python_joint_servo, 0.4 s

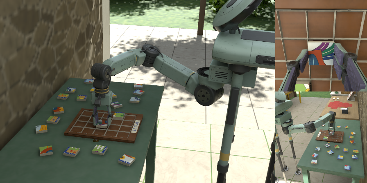R joints 19 109 -87 96 -71 91 -22, 667 269 881, 0 0 -100, 99 16 0, 49. Torso joints 572. Base. Camera 56 1573 1676, 29 -86 -41, -94 -33 2
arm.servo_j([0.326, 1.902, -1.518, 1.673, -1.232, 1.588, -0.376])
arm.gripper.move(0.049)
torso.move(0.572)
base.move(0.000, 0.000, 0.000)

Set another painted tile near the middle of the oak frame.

arm.servo_j([0.325, 1.894, -1.527, 1.678, -1.239, 1.579, -0.374])
arm.gripper.move(0.064)
